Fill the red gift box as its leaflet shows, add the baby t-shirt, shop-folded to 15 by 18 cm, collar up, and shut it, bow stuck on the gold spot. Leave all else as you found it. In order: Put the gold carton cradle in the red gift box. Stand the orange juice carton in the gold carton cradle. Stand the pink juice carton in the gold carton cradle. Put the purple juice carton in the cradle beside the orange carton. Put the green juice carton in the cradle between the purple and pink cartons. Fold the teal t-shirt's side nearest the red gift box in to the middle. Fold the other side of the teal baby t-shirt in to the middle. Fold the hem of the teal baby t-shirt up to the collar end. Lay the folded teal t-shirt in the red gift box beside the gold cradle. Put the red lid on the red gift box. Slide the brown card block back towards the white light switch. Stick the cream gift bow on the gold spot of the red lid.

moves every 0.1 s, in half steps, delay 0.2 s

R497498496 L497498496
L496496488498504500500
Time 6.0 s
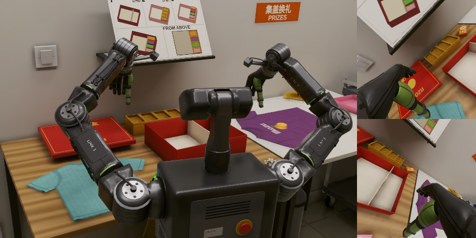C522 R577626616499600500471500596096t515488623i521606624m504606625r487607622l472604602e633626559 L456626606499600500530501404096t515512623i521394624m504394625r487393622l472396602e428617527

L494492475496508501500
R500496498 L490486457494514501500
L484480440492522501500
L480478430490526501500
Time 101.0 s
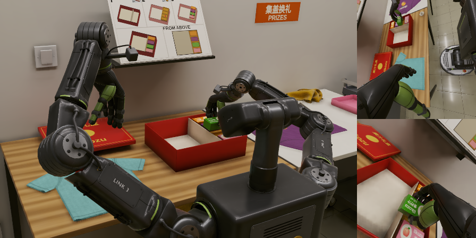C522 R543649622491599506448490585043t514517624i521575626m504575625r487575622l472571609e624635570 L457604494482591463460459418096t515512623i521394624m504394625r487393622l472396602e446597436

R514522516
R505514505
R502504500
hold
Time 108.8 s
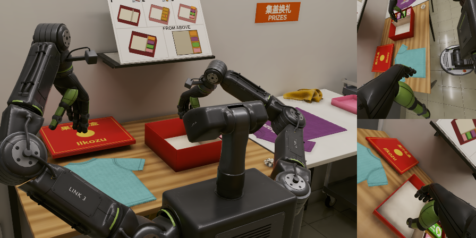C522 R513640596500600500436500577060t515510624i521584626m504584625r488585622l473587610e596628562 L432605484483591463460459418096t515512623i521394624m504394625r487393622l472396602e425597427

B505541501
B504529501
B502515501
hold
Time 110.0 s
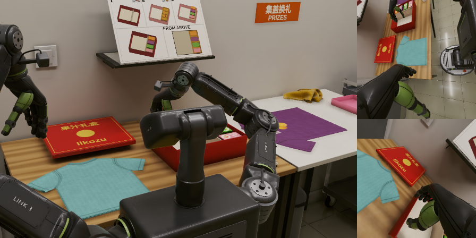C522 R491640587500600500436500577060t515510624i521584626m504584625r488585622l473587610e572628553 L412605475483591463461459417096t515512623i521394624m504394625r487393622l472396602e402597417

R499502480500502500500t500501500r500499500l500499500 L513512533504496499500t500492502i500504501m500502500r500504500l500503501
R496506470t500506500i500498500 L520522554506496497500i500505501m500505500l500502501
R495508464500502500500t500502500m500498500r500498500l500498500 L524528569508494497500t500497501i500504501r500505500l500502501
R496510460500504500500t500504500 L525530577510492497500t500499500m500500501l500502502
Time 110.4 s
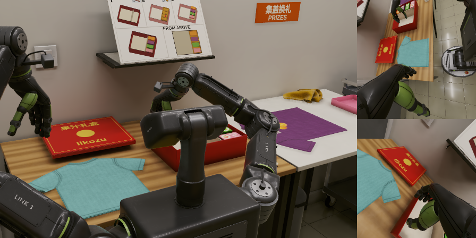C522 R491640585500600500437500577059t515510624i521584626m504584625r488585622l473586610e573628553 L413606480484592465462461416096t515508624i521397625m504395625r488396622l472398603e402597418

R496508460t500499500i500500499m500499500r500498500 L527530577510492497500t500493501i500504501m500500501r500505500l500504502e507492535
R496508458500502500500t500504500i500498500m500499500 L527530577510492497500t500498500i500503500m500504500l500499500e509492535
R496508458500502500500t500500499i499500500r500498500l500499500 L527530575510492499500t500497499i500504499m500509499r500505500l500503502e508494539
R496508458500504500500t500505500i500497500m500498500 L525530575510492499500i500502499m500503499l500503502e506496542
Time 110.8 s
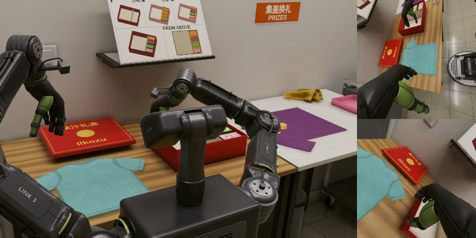C522 R490643577500600500438500579054t515513624i521582625m504582625r488583622l473584610e574629553 L419613497488594469466467412088t515502625i521402626m504397626r488401622l472401605e402596426

R496508460t500499500i500499500m500499500r500498500l500498500 L525530575510494497500t500498500i500504500m500504500r500505500l501506503e508498543
R496508458500502500500t500504500i500497500m500499500 L525530575510494497500t500496500
R496508458500504500500t500499500i500499500r500498500l500498500 L527532575510492497500t500487501i500508501m500506500r500505500l500505502
R494508458t500505500i500498500m500498500 L527530575510492497500t500496500i500504500
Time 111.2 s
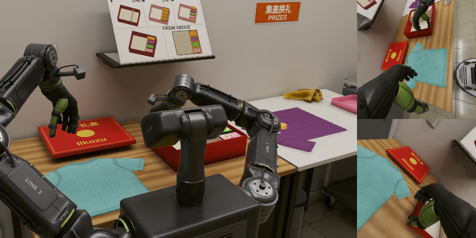C522 R489645568500600500440500580050t515516624i521580625m504581625r488581622l473582610e574628553 L424621514491596475470473409081t515500624i521406625m504404625r488406622l472405607e404595435

R494508458500502500500t500499500i500499500m500499500r500498500l500498500 L527530575510492497500t500497500i500503500m500505500r500505500l500504501
R494508458500502500500t500504500i500497500m500499500 L525530575510492497500i500502499m500505500l500503501e517502550
R496508460500502500500t500499500i500499500r500498500 L527530575510492497500t500494500i500502500m500502500r500504500l500503501e521502550
R496512460500504500500t500504500i500498500m500498500 L528532573510494499500t500482499i500508500m500504500r500503500l500503500e521504552
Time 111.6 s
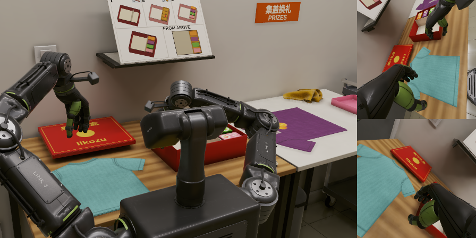C522 R488647559500600501442500581046t515518624i521578625m504580625r488579622l473580610e572628553 L430628531494598481474480405068t515494625i521411626m504410625r488411622l472410609e407596446

R497514462t500499500i500499500m500499500r500498500l500499500 L532534570508492499500t500497500i500505500m500505500r500504500l500505500e521508552
R495518466500504500500t500504500i500497500m500499500 L539538563508492499500t500501500e523508549
R496522470t500499500i500499500l500498500 L544540558508494499500t500501500i500501500m500501500r500504500l500503500e526508545
R496524472498502500500t500504500i500498500m500498500r500499500 L550542554508494499500t500491499i500504500m500501500e528508544
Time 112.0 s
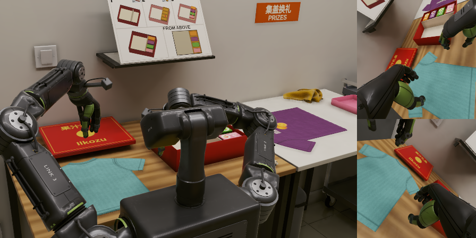C522 R487651551500600501444499583043t515519624i521576625m504578625r488577622l473579610e570627553 L437637549497599487480486403054t515486625i521418625m504416625r488416622l472415609e413597460

R496524474498504500500t500499500m500496500r500498500l500498500 L552542553506492499500t500498500i500502500m500502500r500504500l500503500e531508546
R496526474500504500500t500504500i500498500m500499500 L552544553506492499500t501488498i500509499m500506499e535510548
R498526474t500499500i500499500l500498500 L552544553506494499500t500502500i500503500m500505500r500504500l500504500e537514547
R498526472500502500500m500498500 L552544551506494499500m500505500e539516547
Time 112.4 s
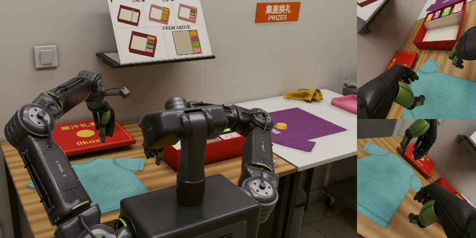C522 R486657546500600500446500584039t515521624i521574625m504576625r488575622l473577610e567628554 L448646561498600491485491402046t515481624i521422625m504418625r488420622l472419609e420599470

R496524472500504500500t500499500m500499500r500499500 L552542551508494499500t499498500i500501500m500501500r500504500l500504500e543516547
R496526474500504500500t500505500i500498500 L552544553508494499500t500488498i500506499m500502499
R496526474500504500500t500501500m500497500r500498500l500498500 L552544553506492499500t500498500i500504500m500505500r500504500l500504500
R496526474500504500500t500504500i500498500m500498500 L552542553506492499500m500504501
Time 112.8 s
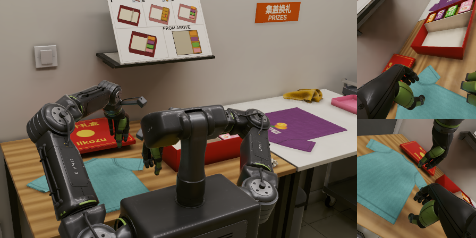C522 R485662541500600500448500585038t515521624i521573625m504575625r488574622l473576610e565628555 L458655572499600495488494401041t515479624i521425625m504422625r488424622l472422609e426601478

R496524474t500498500m500497500e482498501 L549540550508494499500t500505501i500500501m500504501r500503500l500503500e535548550
R497520478500502500500t500499500 L538534541506496499500t500498500i500501500m500499500e524552541
R496512482 L526524529504496499500t500491498i500504499m500501499e519542532
R496506488 L514510512t500500501i501500500m500502500e510522517
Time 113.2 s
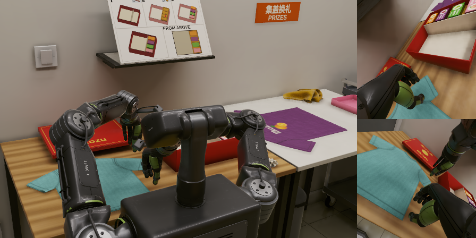C522 R485668536500600500450500587033t515523624i521571625m504572625r488572622l473574610e562629555 L469664583500600499493498400035t515478624i521428625m504427626r488428622l472426609e436609488

R499500494 Lt500503501i500499500
hold
hold
L500498498
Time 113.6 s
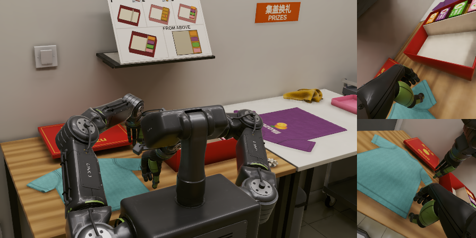C522 R484669534500600500450500587034t515523624i521571625m504572625r488572622l473574610e560629555 L472667586500600500494500400034t515477625i521429625m504429625r488428622l472426609e438615492

hold
R498498498
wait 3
R498500498 L498502498
R498506498 L498508498
R498512498 L500516498e491516505
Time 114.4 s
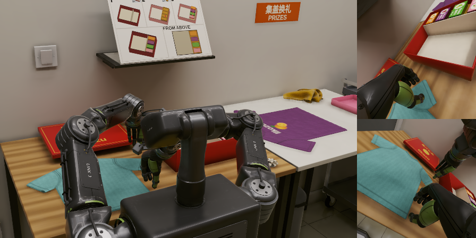C522 R484669535500600500450500587034t515523624i521571625m504572625r488572622l473574610e560629555 L472667586500600500494500400034t515477625i521429625m504429625r488428622l472426609e438615492

R497516496 L499520496e489518506
R498518498 L499522496e491518505
R498518498 L500522498e493520505
R500516498 L502524498e493522507
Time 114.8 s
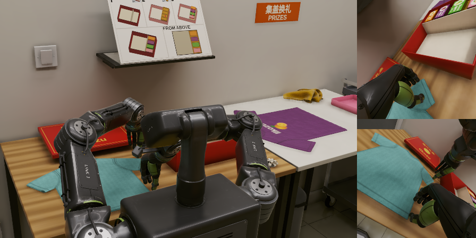C522 R484673535500600500450500587034t515523624i521571625m504572625r488572622l473574610e559631556 L472672586500600500494500400034t515477625i521429625m504429625r488428622l472426609e436618493

R500518498 L500522498e493520507
R498518498 L500522498e493520505
R498518498 L500520498e493520505
R498514498 L500518498e495518505
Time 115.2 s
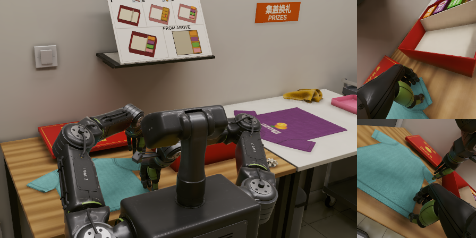C522 R483677535500600500450500587034t515523624i521571625m504572625r488572622l473574610e559633556 L472676587500600500494500400034t515477625i521429625m504429625r488428622l472426609e435621494

R500510498 L500512498e495516505
R500506498
hold
hold
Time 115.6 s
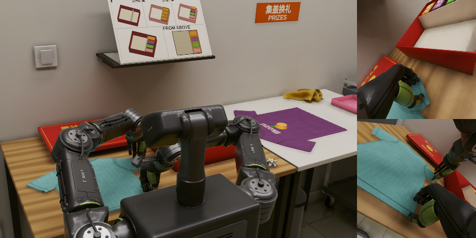C522 R483680535500600500450500587034t515522624i521571625m504572625r488572622l473574610e559635557 L473680587500600500494500400034t515477625i521429625m504429625r488428622l472426609e433625495

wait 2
Ri500501500 L497496496
hold
L497496496
L499496496
Rt499500500
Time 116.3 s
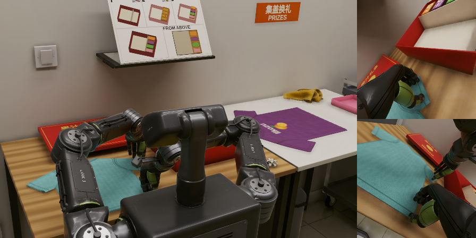C522 R483680535500600500450500587034t515522624i521571625m504572625r488572622l473574610e559635557 L472680586500600500494500400034t515477625i521429625m504429625r488428622l472426609e433625495

Ri501500500
hold
R500502498 Le498508502
Rt500504500i500498500m500499500r500494500l500494500 Lt500497499m500501499r500502500l500502500
R498502498t501511498i499495499m500497499 L498498500t500491498i500503499m500502499e499514504
R498502500t501517496i499492498m500495499 L498498502t500497500i500504500m500504500r500504500l500504500e499516504
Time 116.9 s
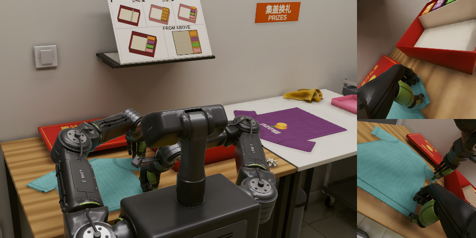C522 R483680535500600500450500587034t515522624i522571625m504572625r488572622l473574610e559635557 L472680586500600500494500400034t515477625i521429625m504429625r488428622l472426609e433625495

R498502500t502517496i499491498m500495499r500497500l500497500 Le499516504
R498500500t501511497m500496499r500497500 L500498500t500500501i500502501m500504501r500504500l500504500
R498498500t500506498i500495499m500496499r500496500l500497500 L500498500t500501500m499500500e501514504
R498498500t500503499i500496500m500497500l500497500 L500498500t500495499i500502500m500501500r500504500l500504500e501516506
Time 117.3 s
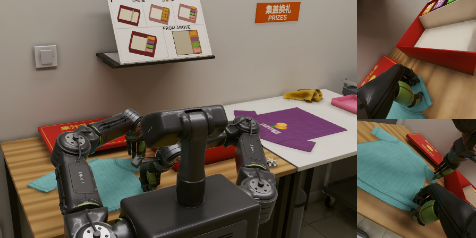C522 R483681536500600500450500587014t516537621i521564624m504567624r488566622l472568610e559635557 L472680587500600500494500400026t515473624i521432625m504432625r488432622l472430609e432628496

R498498500t500502500m500497500r500497500l500497500 L500498502t500497500i500505500m500503500e501514504
R496498501t500502500i500497500m500498500l500497500 Lt500496500i500505500m500505500r500504500l500504500e501514504
Rt500503500i500497500m500497500r500497500l500497500 L500498500t500497501i500505500m500505500
R498498500t500504499i500496499m500497500 L498498500t500497500i500505500m500505500r500504500l500504500
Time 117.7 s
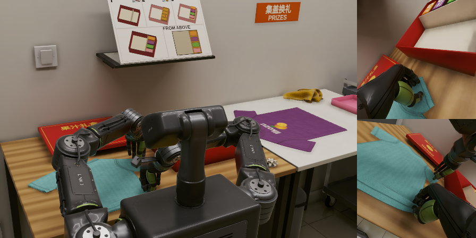C522 R483681536500600500450500587003t516543620i521559624m504563624r488562622l472564610e559635557 L472680588500600500494500400020t515470624i521436625m504435625r488436622l472434609e432631497

R498498500i500496499m500497500r500497500l500498500 L498496502t500496500e503512504
R498498502t500505499i500495499r500497500l500498500 Lt500495498i500503499m500502499r500504500l501504500e503516506
Rm500498500l500498500 L500498500t500496500i500503500m500503500
R498498500i500495499l500498500 L500498500t500497500i500505500m500505500r500505500l500505500
